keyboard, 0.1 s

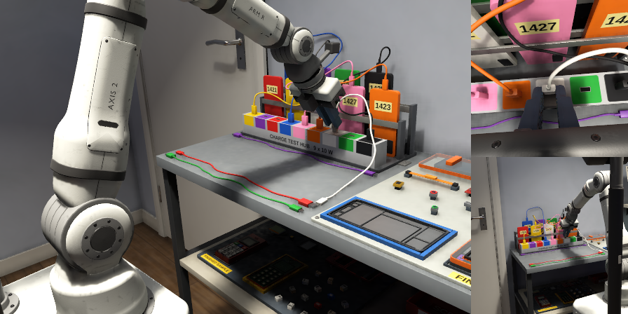R 204 280 993, 44 83 36, 63 0 -78, 15. Base. Camera 1152, -2 34 94, 100 7 0

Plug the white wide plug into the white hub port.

> f3 x15
